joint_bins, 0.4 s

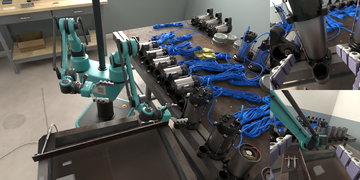R joints -29 36 125 87 76 91, 467 350 296, -26 96 -5, 97 26 0, 116. L joints 41 47 137 -72 93 -89, 308 736 133, -65 69 -31, 73 69 0, 110. Torso joints 16. Camera 1182 759 1031, -70 -27 -66, -37 93 2

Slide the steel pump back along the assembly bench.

128 128 128 128 128 128 255 146 139 139 128 110 122 241 128
